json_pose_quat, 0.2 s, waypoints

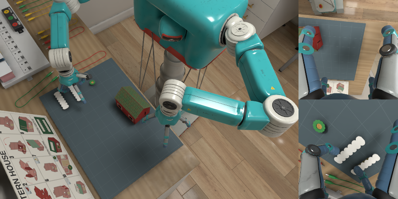R 523 -151 63, 0 0 -100, 99 -14 0, 43, tips 0 -31 115, 96 0 108, 0 25 110, -95 0 109. L 403 276 191, 0 0 -100, -67 74 0, 126, tips 0 83 118, 82 0 118, 0 -82 117, -82 0 118. Base. Camera 707 453 1017, -35 -31 -88, -71 71 4
{"right": {"position": [0.523, -0.151, 0.063], "rotation": [0.000, -0.755, -0.656, 0.000], "gripper": 0.043, "thumb": [0.000, -0.031, 0.115], "index": [0.096, 0.000, 0.108], "middle": [0.000, 0.025, 0.110], "ring": [-0.095, 0.000, 0.109]}, "left": {"position": [0.403, 0.276, 0.191], "rotation": [0.001, -0.358, 0.934, -0.001], "gripper": 0.126, "thumb": [0.000, 0.083, 0.118], "index": [0.082, 0.000, 0.118], "middle": [0.000, -0.082, 0.117], "ring": [-0.082, 0.000, 0.118]}, "base": [0.000, 0.000, 0.000]}

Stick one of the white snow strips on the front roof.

{"right": {"rotation": [0.001, -0.755, -0.656, 0.001], "gripper": 0.042, "thumb": [0.000, -0.028, 0.111], "index": [0.097, 0.000, 0.108], "middle": [0.000, 0.027, 0.111], "ring": [-0.096, 0.000, 0.109]}, "left": {"thumb": [0.000, 0.082, 0.118], "index": [0.083, 0.000, 0.117], "middle": [0.000, -0.083, 0.117], "ring": [-0.083, 0.000, 0.117]}}
